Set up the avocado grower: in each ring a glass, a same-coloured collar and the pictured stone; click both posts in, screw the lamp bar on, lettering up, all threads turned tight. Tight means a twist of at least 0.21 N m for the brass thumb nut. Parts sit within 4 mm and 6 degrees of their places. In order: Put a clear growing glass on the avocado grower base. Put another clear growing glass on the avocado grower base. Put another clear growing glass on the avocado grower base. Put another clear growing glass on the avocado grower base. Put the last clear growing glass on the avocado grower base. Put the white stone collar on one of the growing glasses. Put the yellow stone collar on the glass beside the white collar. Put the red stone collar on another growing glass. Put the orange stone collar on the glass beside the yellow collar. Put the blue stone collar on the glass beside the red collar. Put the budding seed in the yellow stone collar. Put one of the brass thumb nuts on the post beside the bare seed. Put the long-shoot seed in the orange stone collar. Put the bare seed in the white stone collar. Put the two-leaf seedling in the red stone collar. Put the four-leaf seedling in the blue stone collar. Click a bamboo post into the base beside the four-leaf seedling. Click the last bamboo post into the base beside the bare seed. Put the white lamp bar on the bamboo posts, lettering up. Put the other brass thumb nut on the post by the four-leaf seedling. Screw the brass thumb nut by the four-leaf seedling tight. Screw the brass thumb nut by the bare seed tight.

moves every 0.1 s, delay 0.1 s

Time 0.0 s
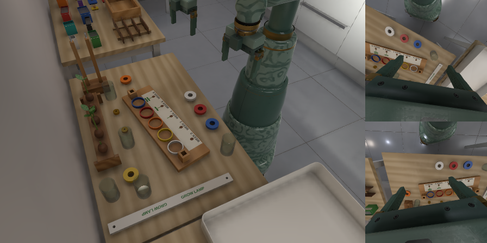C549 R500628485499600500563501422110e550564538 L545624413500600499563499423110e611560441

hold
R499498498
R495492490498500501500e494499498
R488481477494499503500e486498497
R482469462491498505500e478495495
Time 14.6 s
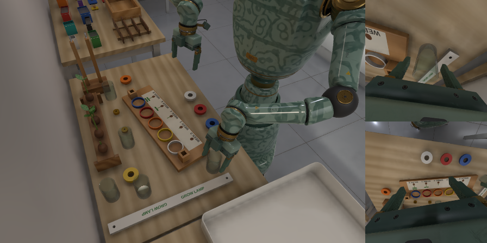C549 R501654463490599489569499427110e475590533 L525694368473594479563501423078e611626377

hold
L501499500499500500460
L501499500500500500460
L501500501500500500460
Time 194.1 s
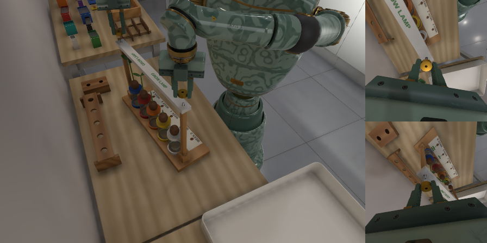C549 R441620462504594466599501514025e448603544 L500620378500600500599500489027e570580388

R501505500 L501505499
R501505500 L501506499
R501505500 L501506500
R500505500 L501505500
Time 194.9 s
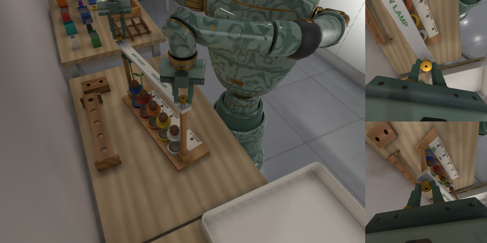C549 R441625461504594466599501514025e449604545 L500625377500600500599500489027e571582386

R500504501 L500505501
R501502501
L501501500
R500499500 L501498500
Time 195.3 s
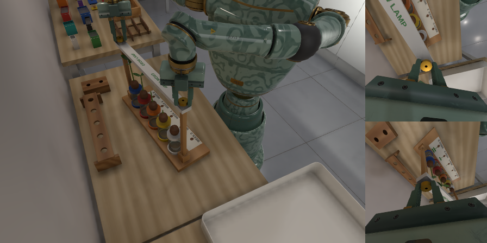C549 R441626461504594466599501514025e449604546 L500627377500600500599500489027e571583386

hold
hold
hold
hold
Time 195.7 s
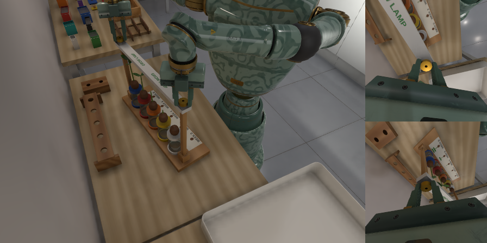C549 R441626461504594466599501514025e449604546 L500627377500600500599500489027e571583386

L500499501
R501499500500500500513
hold
hold
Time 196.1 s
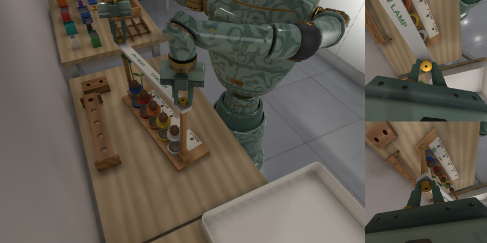C549 R441626461504594466599501514038e449604546 L500627377500600500599500489027e571583386

hold
R500496502
R499488505
R499483506502498500512 L501499500
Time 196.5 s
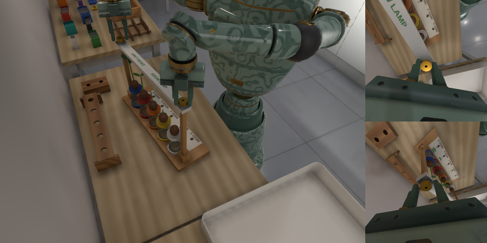C549 R441624462504594466599501514038e449604546 L500627377500600500599500489027e571583386

R500483506506495501500
R501487504511492502500
R501492502513490503500
R501495500513490504500
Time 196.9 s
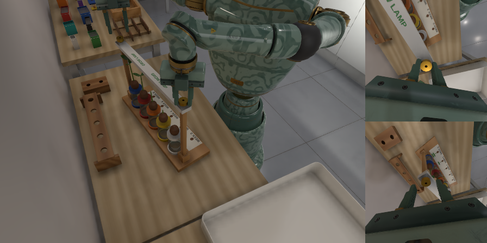C549 R441619464505598479597501524050e445600538 L500627377500600500599500489027e571583386

R501498498511490504500
R501500496510491504500e496483483 Le500500499
R500502496509493503500e499481487
R500504497508494503500
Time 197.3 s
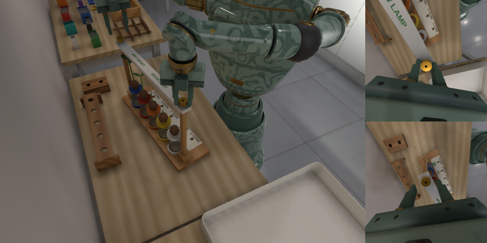C549 R441619462501600494593501537050e443594531 L500626377500600500599500489027e571583386

R501510498506496502500
R501514499
R501515500
R500514501
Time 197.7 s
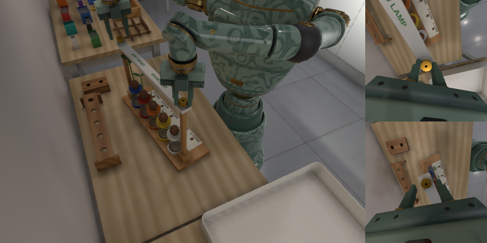C549 R441624462500600500592501540050e443595530 L500627377500600500599500489027e571583386

R500510500
hold
hold
R501499501
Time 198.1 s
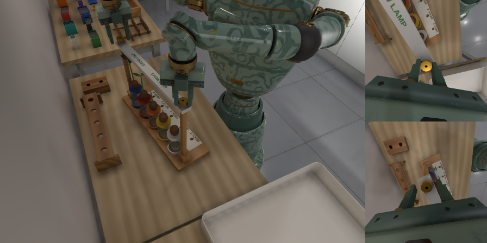C549 R441627462500600499592501540050e443596530 L500627377500600500599500489027e571583386

hold
R501500501 L500500501
R501501501500500501469 L500502500
hold
R501501500500500500500
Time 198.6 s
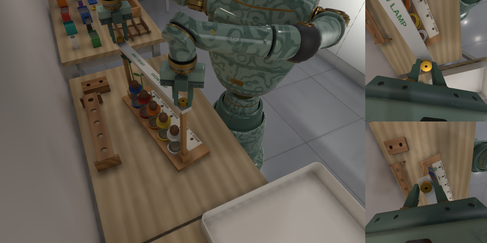C549 R441627462499600499592501540027e443596530 L500627377500600500599500489027e571584386

hold
hold
R501500500500507500500 L501500501500516500500
R501500500500516500490 L501500501500538500500
R501500500500522500500 L501500500500553500500
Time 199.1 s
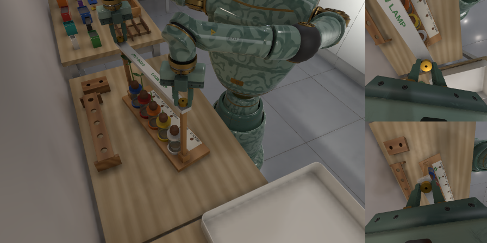C549 R441627462499600499595501530027e443596530 L500627377499600500594500465027e571585385

R501500500500523499500 L500500500500557500500
R501500500500523499500 L500500501500557500500
R501500500500524500500 L500500501500557500500
R501500500500524500500 L501500500500557500500
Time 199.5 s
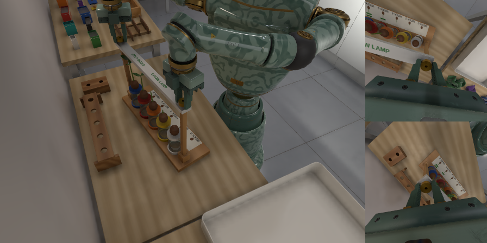C549 R441627462499600499600501501027e443595531 L500627377500600500547500412027e569591385

R501500500500523500500 L501500500500556500500
R501500500500523500500 L501500501500556500500
R501500500500523500500 L501500500500557500500
R501500500499523500500 L500501500500557500500e498506501
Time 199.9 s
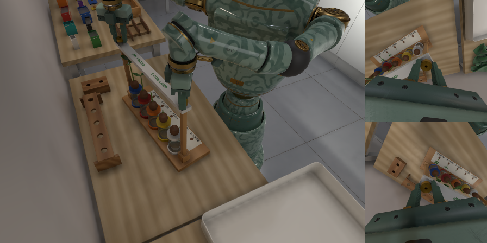C549 R441627462499600500593501464027e443595531 L500627377500600500458500409027e568596385

R501500500499523500500 L501501500500557500500
R501500500500523500500 L501501500500557500500e500501500
R501500500500523499500 L501501500500557500500e502498499
R501500500500523499500 L501501500500557500500e502499499
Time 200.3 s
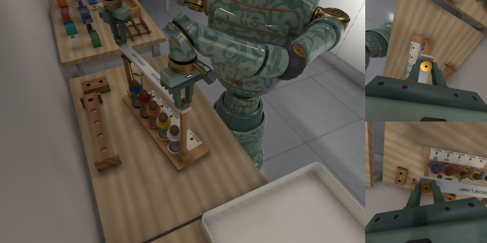C549 R441627462499600499579500438027e443594531 L500627377500600500408500460027e568597385

R500500500500523500500 L500501500500557500500e500501500
R500500500500523500500 L500501500500557500500e500500500
R500500500500523500500 L501501500500557500500e500501500
R500500500500524500500 L501501500500557500500e499502500
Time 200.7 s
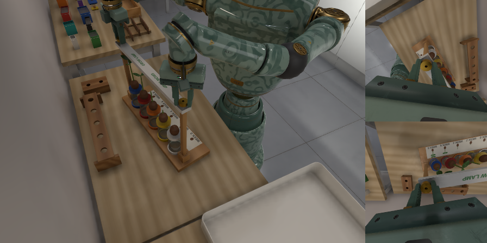C549 R441627462499600499554500416026e443594531 L500627377500600500408500539027e568597385

R501500500500523500500 L500501500500557500500e500502500
R501500500500523500500 L500501500500557500500e500500500
R500500500500523500500 L500501500500557500500e502499499
R500500500500523500500 L500501500500557500500e500501500
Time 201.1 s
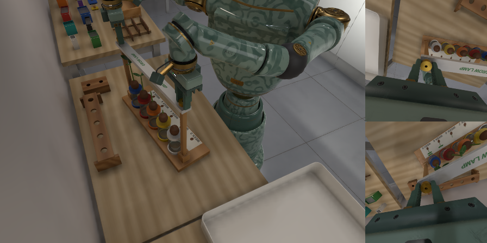C549 R441627462499600499522499403025e443594531 L500627377500600500467500594027e568597385

R500500500500523500500 L501501500500557500500e501502499
R500500500500523500500 L500501500500557500500
R501500500500523500512 L500501500500556500510
R500500500500517500500 L500501500500541500500
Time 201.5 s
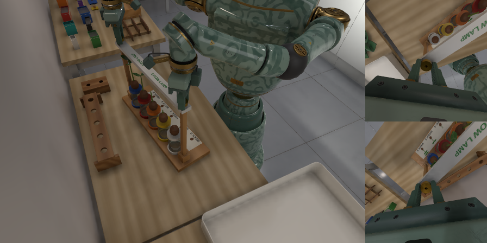C549 R441627462499600499485499401036e444593531 L500627377500600500555500584029e567599386

L500501500500519500500
hold
R501499501500499500500 L501499501500499500500
R501499501500485500500 L501499501500483500500
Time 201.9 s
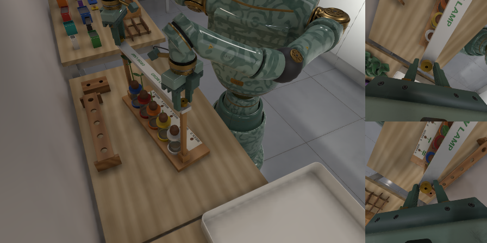C549 R441627462499600499478499402037e444593531 L500628377500600500568500573037e566600386

R501499500500465500500 L501499500500462500500
R501500500500451500500 L501499500500448500500
R500500500500448500500 L500499500500443500500
R500500501500448500500 L500499501500443500500
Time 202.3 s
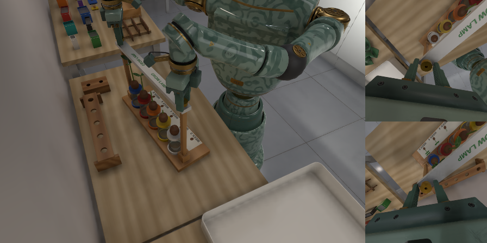C549 R441627462499600499529499404037e443594531 L500628377500600500519500598037e568595385

R500499501500448500500 L501499501500444500500
R501499500500448501500 L501500500500444500500
R501499500500448500500e500500499 L501500500500443500500
R500500500500448500500 L500499500500444500500
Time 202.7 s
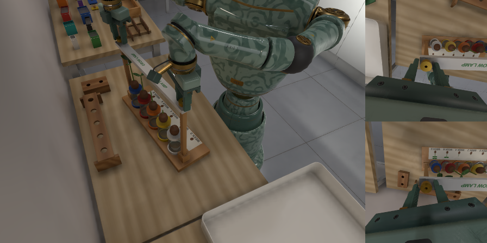C549 R441627462499600499591500458037e443595531 L500628377500600500433500574037e570590385

R500500501500448500500 L500499501499444500500
R501500501500447500500 L500499501500444500500
R501499500500448500500 L501499500500444501500
R501499500500448500500 L501499500500443501500
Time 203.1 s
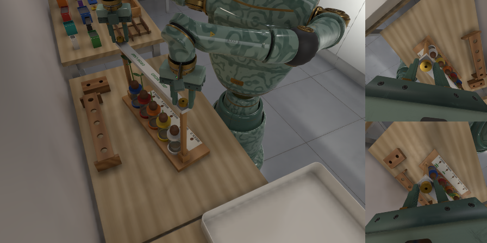C549 R441627462500600499595501532037e443596530 L500628377500600500400500503037e571584385

R500500500500448500500 L501500500500444500500
R500500501499448500500 L500499501500444500500
R500500501499448500500 L500499501500444500500e499494502
R501499500500448501500e500502501 L501499501500444500500e500498501
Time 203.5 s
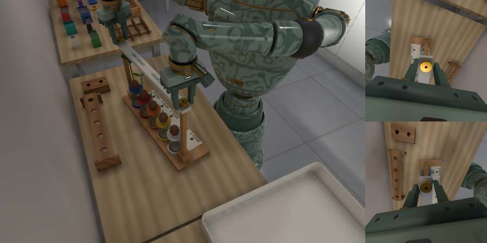C549 R441627462500600499556501583037e442598530 L500628377499600500423499437037e571580387

R501499500500448501500 L501500500500444500500e500499500
R501499500500448500500 L500500500500443500500e499499501
R500500501500448500500 L500500501500443500500e499501500
R500500500500448500500 L500499501500444500500e501500500
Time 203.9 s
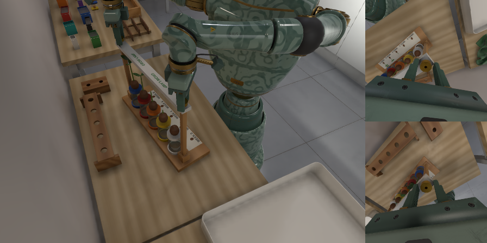C549 R442627462499600499484501599037e442599530 L500628377500600500493500400037e571580387

R500499500500447500500 L501499500500444500500e500499500
R501499500500448500500 L501499501500444500500e501501499
R501500501500448500500 L501500501500444500500e501501499
R501500500499448500500 L500500500500443501500e500499499
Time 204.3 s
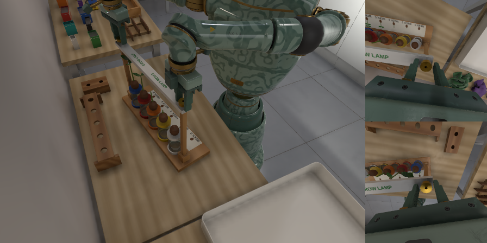C549 R441627462499600500420500561037e442600529 L500628378500600500568500426037e571580387

R501500500499449500500e500502500 L500500500500444501500e500499500
R500500501500463500500 L501499501500460500500
R500499501500483500500 L501499501500482500500
hold
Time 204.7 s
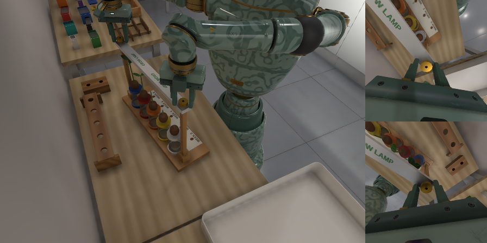C549 R441627462499600499400499504037e442600529 L500628377500600500599500483037e571579387

hold
R501498500 L500498499
R501497501500500501482 L500497499500500500482e499504499
hold
